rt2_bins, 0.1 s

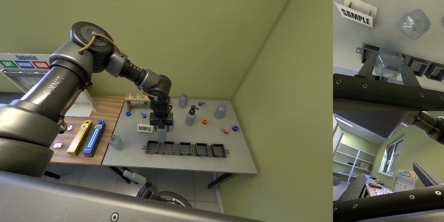R 155 171 264, 14 85 50, 78 -41 47, 110. L 474 91 132, 0 0 -100, 15 -99 0, 54. Base. Head 9 51. Camera 126 11 723, 63 10 -77, 15 -99 0

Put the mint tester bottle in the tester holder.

0 128 128 128 128 128 128 0 124 113 128 128 128 86 137 128 128 128 128 128
